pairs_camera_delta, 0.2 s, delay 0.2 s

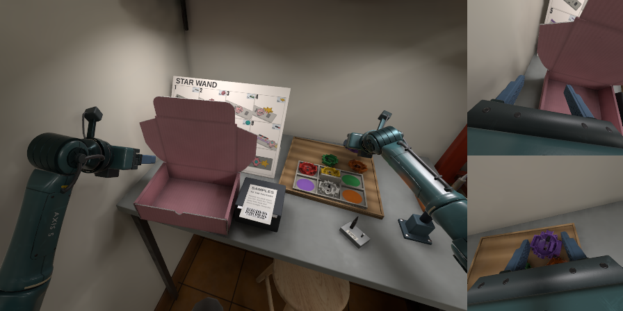R 438 -37 746, 24 1 97, 95 19 -23, 62. L -257 5 551, 13 4 99, 98 11 -14, 80. Base. Head -6 38. Camera 1327, 0 -79 -62

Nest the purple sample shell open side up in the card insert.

R: position x=-85 y=+35 z=-44 rotation rx=-0.1 ry=-5.8 rz=-4.6 grip=-15 | L: position x=+0 y=+0 z=+0 | base forward=+0 left=+0 turn_left=+0.0
